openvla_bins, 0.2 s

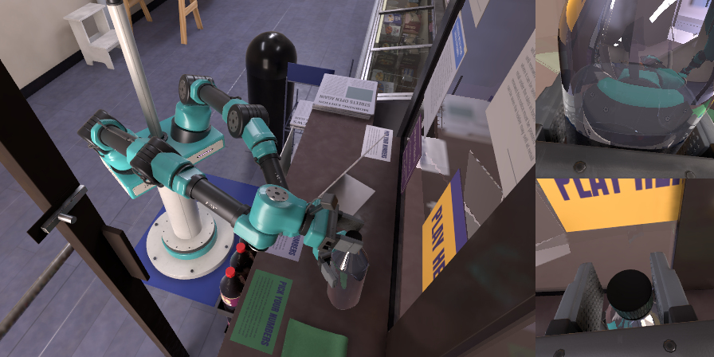R 187 123 698, 95 32 1, -23 70 -68, 44. L 197 231 793, 35 64 -69, -93 30 -19, 79. Camera 1801, 1 -67 -74

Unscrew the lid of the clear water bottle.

128 128 128 127 129 130 119 128 128 128 128 128 128 189
